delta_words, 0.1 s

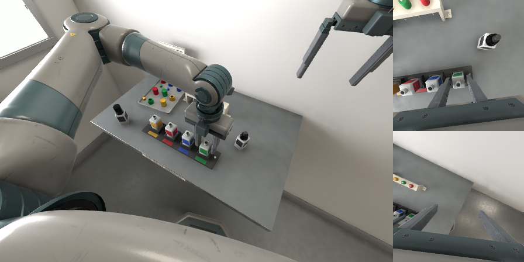R 364 269 379, 0 100 0, 97 0 -25, 128. L 32 479 278, 0 100 0, 85 0 -52, 49. Base. Camera 537, 0 81 58, 100 0 0

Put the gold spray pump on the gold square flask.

R right 0 tipaway 0 L right 1 up 3 B500500500
